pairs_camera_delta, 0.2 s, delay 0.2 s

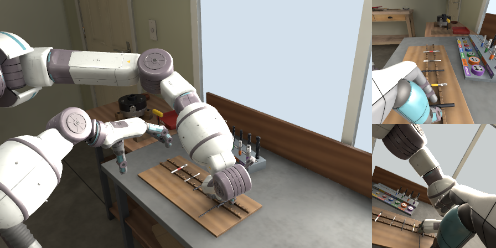R -120 86 995, 31 68 66, 81 -56 19, 119, tips 21 -14 152, 30 130 154, 6 130 154. L 135 256 1190, 39 61 69, 77 20 -61, 4, tips 23 -40 153, 24 -75 155, 9 -54 92. Base. Camera 790, -5 -90 -44

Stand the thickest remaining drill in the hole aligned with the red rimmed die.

R: position x=+1 y=+0 z=+0 thumb thumb_x=+0 thumb_y=+0 thumb_z=+0 index index_x=+0 index_y=+0 index_z=+0 middle middle_x=+0 middle_y=+0 middle_z=+0 | L: position x=+0 y=+2 z=+2 rotation rx=+0.0 ry=-0.1 rz=+0.2 grip=-3 thumb thumb_x=-2 thumb_y=-3 thumb_z=+0 index index_x=+0 index_y=+4 index_z=+0 middle middle_x=+0 middle_y=+0 middle_z=-1 | base forward=+0 left=+0 turn_left=+0.0
